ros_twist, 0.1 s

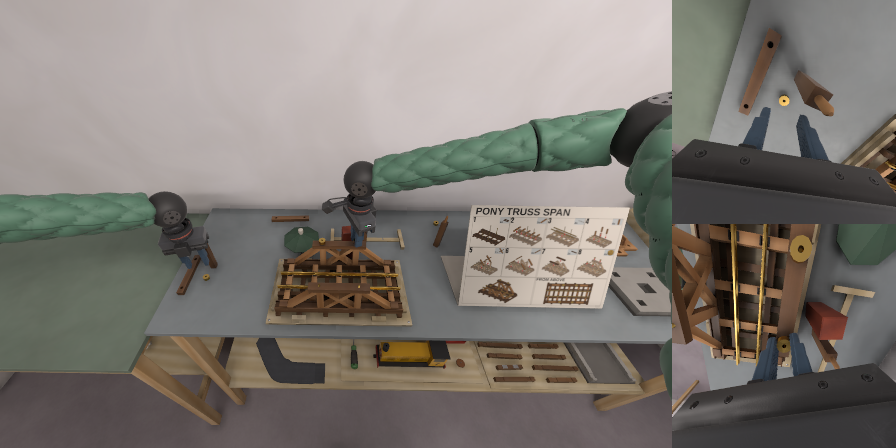R 679 -42 1030, -1 1 -100, 93 38 -1, 18. L 633 434 966, 0 -1 -100, 27 -96 1, 38. Base. Head 1 43. Camera 146 7 1598, 73 2 -69, 3 -100 0

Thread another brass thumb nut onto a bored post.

right_twist: {linear: {x: 0.004, y: 0.000, z: -0.001}, angular: {x: -0.07, y: 0.00, z: -0.41}}
right_gripper: {position: 0.033}
left_twist: {linear: {x: 0.000, y: 0.000, z: 0.000}, angular: {x: 0.00, y: 0.00, z: 0.00}}
left_gripper: {position: 0.038}
cmd_vel: {linear: {x: 0.000, y: 0.000}, angular: {z: 0.00}}
head: {pan: 0.00, tilt: 0.00}
